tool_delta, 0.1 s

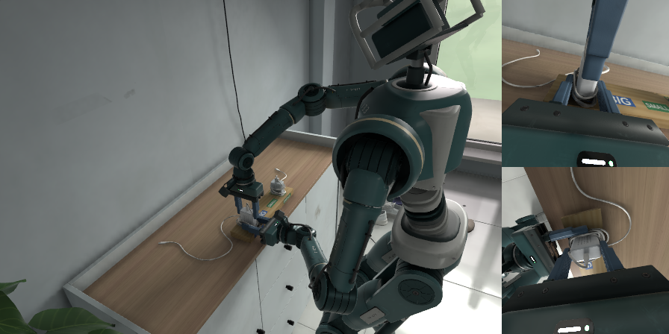R -68 727 954, 1 100 3, -85 0 52, 53. L -66 771 955, -85 6 53, 53 1 85, 43. Base. Camera 809, -4 50 86, 100 8 0

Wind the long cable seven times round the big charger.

R500500500500500500491 L500500500500496500508
